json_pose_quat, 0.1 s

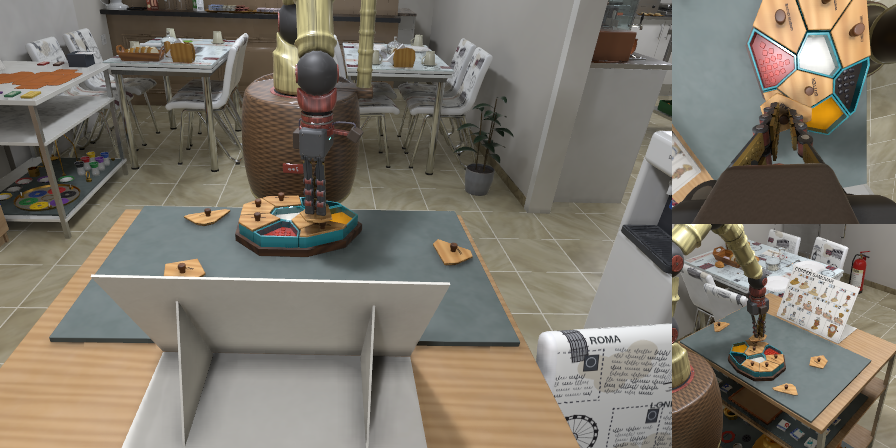R 555 106 124, 0 1 -100, -99 15 0, 14. Base. Camera 1496 195 599, -87 -4 -48, -7 100 3
{"arm": {"position": [0.555, 0.106, 0.124], "rotation": [0.004, -0.653, 0.757, 0.004], "gripper": 0.014}, "base": [0.000, 0.000, 0.000]}

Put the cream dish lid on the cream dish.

{"arm": {"position": [0.519, 0.070, 0.125], "rotation": [0.000, -0.534, 0.845, 0.001], "gripper": 0.000}}
